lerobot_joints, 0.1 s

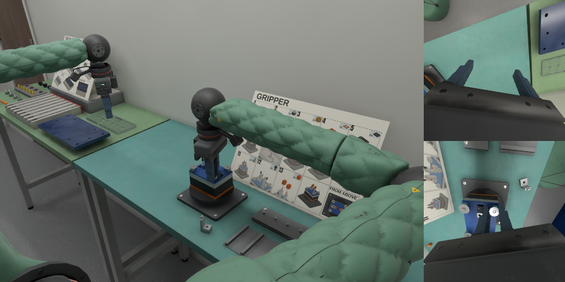R joints 82 29 -81 109 -96 97 166, 695 9 969, 0 0 -100, -100 -6 0, 19. L joints 104 63 -98 98 96 -93 -10, 784 459 1064, 0 0 -100, 71 71 0, 88. Torso joints 638. Camera 6 -388 1487, 77 44 -46, 47 -88 -5
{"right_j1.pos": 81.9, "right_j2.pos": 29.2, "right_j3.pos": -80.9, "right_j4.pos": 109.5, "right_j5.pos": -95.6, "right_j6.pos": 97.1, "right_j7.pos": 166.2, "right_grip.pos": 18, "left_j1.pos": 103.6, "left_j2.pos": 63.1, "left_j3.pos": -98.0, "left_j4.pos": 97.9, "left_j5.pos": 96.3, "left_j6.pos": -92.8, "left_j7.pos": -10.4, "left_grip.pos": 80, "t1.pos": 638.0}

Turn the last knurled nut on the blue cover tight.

{"right_j1.pos": 82.0, "right_j2.pos": 29.2, "right_j3.pos": -80.9, "right_j4.pos": 109.4, "right_j5.pos": -95.5, "right_j6.pos": 97.2, "right_j7.pos": 165.6, "right_grip.pos": 27, "left_j1.pos": 103.6, "left_j2.pos": 63.1, "left_j3.pos": -98.0, "left_j4.pos": 97.8, "left_j5.pos": 96.3, "left_j6.pos": -92.8, "left_j7.pos": -10.4, "left_grip.pos": 80, "t1.pos": 638.0}
